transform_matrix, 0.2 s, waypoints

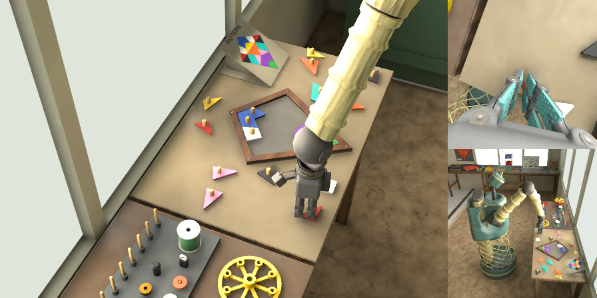R 562 -167 30, 0 0 -100, 7 -100 0, 11. Base. Camera 523 787 1281, 16 -65 -74, -97 -23 -2
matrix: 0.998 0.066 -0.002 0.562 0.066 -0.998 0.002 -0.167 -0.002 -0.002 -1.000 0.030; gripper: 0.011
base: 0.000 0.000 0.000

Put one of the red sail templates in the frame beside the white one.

matrix: 0.998 0.066 -0.001 0.563 0.066 -0.998 0.001 -0.167 -0.001 -0.001 -1.000 0.039; gripper: 0.007
